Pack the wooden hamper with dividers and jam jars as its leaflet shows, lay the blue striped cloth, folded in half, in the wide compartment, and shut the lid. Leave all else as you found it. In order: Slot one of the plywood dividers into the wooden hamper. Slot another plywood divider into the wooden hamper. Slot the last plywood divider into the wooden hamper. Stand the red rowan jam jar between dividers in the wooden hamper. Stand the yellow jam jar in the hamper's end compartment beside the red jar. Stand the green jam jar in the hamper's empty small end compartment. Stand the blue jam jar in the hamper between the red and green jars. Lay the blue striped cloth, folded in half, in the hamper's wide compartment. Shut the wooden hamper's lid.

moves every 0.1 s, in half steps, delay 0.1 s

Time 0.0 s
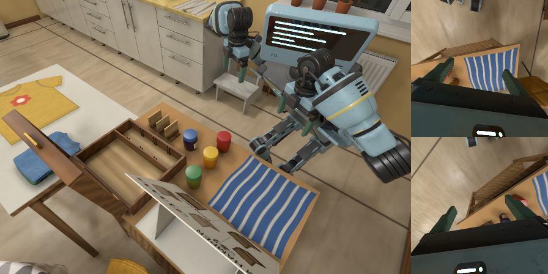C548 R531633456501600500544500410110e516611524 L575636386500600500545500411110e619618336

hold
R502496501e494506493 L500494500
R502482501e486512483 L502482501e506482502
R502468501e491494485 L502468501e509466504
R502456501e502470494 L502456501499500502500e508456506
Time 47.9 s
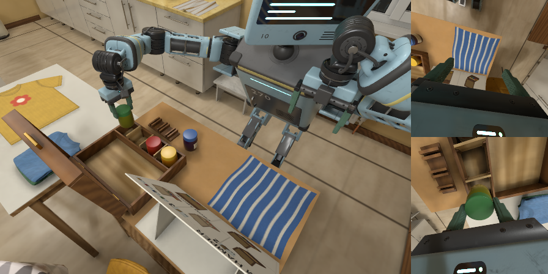C548 R422654419500600500437499423059e447616490 L573606358500600500579500438110e637588337

R498532490e499506493
R500552491e498512495
R500560496e497516501
R500558500
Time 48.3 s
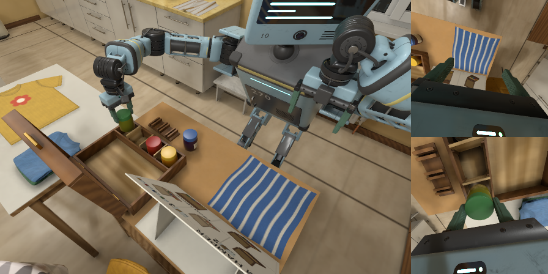C548 R422660417500600500436499423059e447617489 L573606358500600500579500438110e637588337

R499542502500500500500
R501532503
R500524500
R500512500
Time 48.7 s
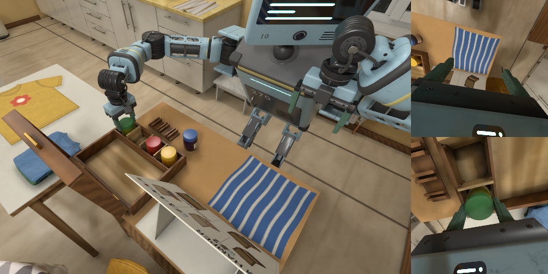C548 R422671418500600500436500423059e446621490 L573606358500600500579500438110e637588337

hold
hold
R500500500500500500519
R500498500
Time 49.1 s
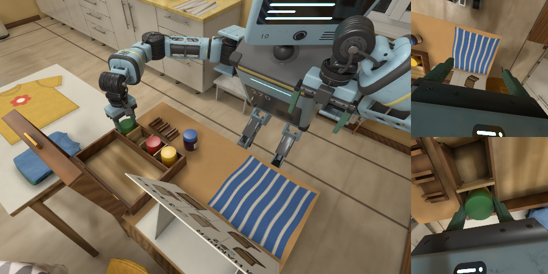C548 R422673418500600500436500423059e446621490 L573606358500600500579500438110e637588337

hold
hold
hold
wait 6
R500478500
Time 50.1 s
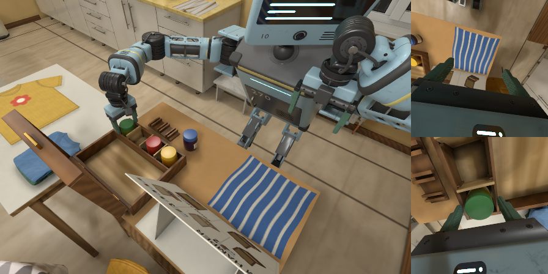C548 R422672418500600500436500423078e446621490 L573606358500600500579500438110e637588337

R504456500500500500506
R528444495
R558448488
R581468483
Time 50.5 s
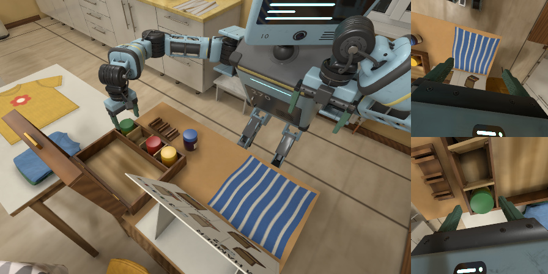C548 R426663417499600500436499423084e447619490 L573606358500600500579500438110e637588337

R596490480
R601502478501498498500e501494492
R603504479e501492483
R604502477e501492477
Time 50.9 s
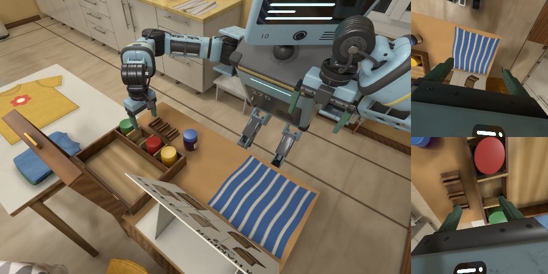C548 R446661413499600500437500422084e447617489 L573606358500600500579500438110e637588337

R605502478498500499500e501496472
R603502479e503494462
R603502479e504490460
R598502479
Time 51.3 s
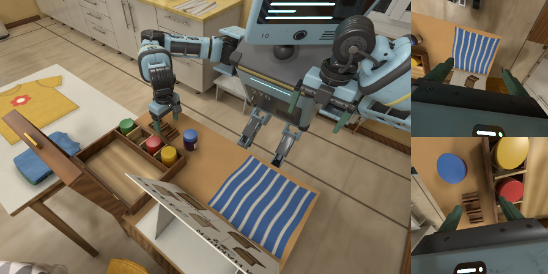C548 R468661408499600500437499422084e447615483 L573606358500600500579500438110e637588337

R590502482501498498500
R572500485
R548502490
R524502495
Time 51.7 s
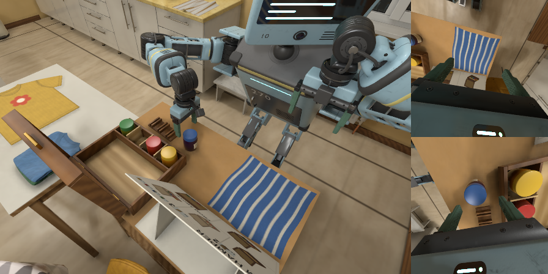C548 R486662405500600500438500422084e449614473 L573606358500600500579500438110e637588337

R507500499
hold
hold
R500514504
R501530507
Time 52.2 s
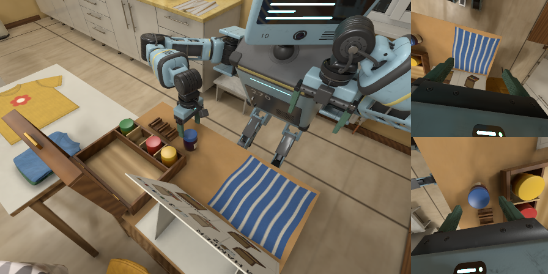C548 R487662405500600500438500422084e449614471 L573606358500600500579500438110e637588337

R499546508
R499550506e496516505
R499540502
R500524500500500500460
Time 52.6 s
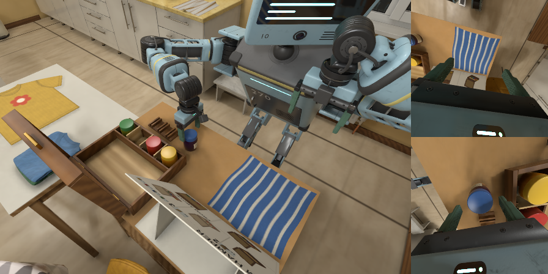C548 R487670406500600500438500422084e449617472 L573606358500600500579500438110e636588337

R500514500500500500460
R500510500500500500460
R500504500500500500460
R502502501500500500460
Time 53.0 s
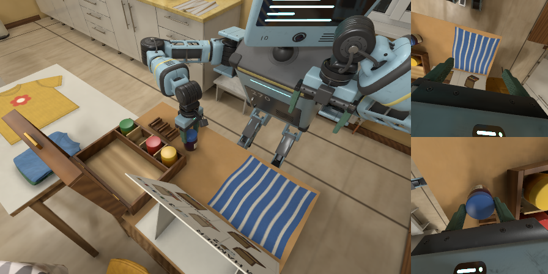C548 R487674406500600500438500422058e448619472 L573606358500600500579500438110e636588337

R500502500500500500490
R500502500500500500490
R500502500500500500490
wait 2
R500480500
R500456500
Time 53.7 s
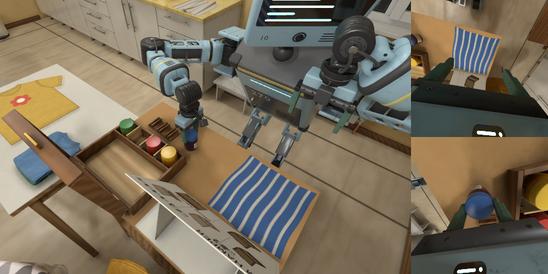C548 R487674406500600500438500422058e448619472 L573606358500600500579500438110e636588337

R498428499
R494412499
R472410499
R448422499e501470522
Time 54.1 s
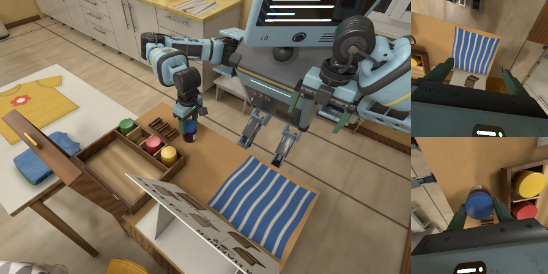C548 R486659406500600500438500422058e449614472 L573606358500600500579500438110e636588337

R424450500e499482528
R409474498e497494527
R400492498500502500500
R400498500
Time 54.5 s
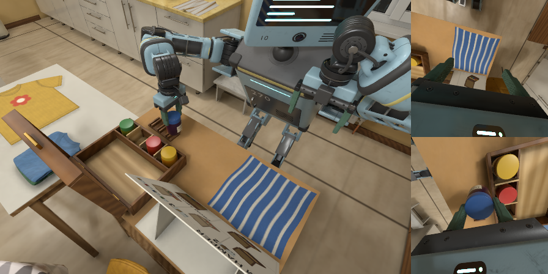C548 R470649406500600500438500422058e449610477 L573606358500600500579500438110e636588337

R400502500
R400502500501500503500
R404504500
R416506498
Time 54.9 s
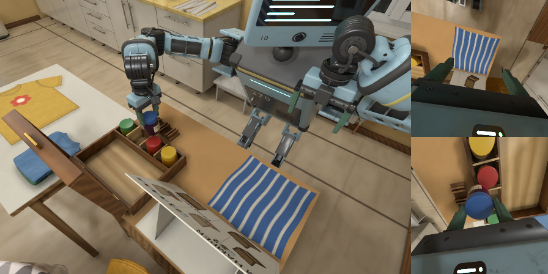C548 R448650406500600500437500422058e448612480 L573606358500600500579500438110e636588337

R444516500
R472524499
R489518500
R498504499500502500500
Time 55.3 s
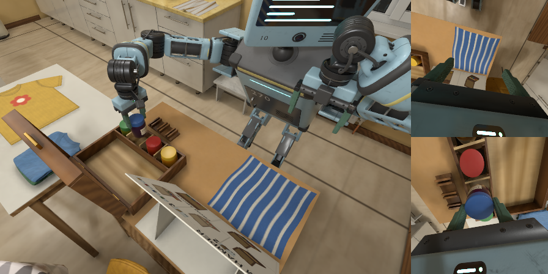C548 R438654405500600500437500422058e448614480 L573606358500600500579500438110e636588337

hold
hold
hold
hold
R500516500
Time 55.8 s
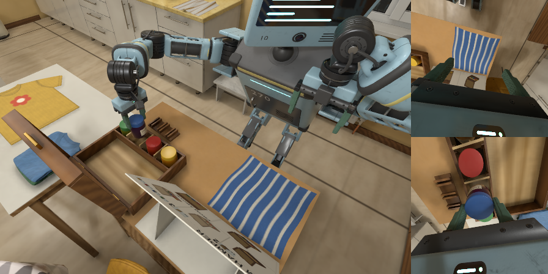C548 R437654405500600500436500423058e448615480 L573606358500600500579500438110e636588337

R499536502
R499554502
R500558500e497518507
R500554500e498512506
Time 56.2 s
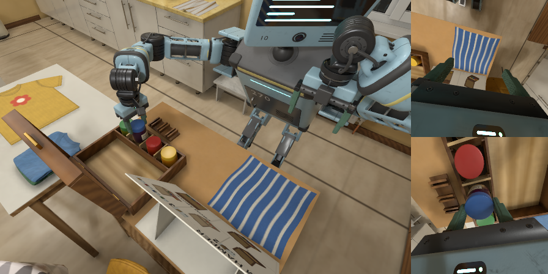C548 R437663406500600500436500423058e447618481 L573606358500600500579500438110e636588337

R500540500e499514506
R500530500e498516504
R500522500e499508502
R501514503
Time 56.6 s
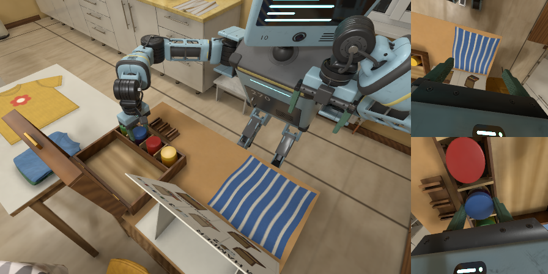C548 R437672405500600500436500423058e447621481 L573606358500600500579500438110e636588337

hold
hold
R500500500500498500520
hold
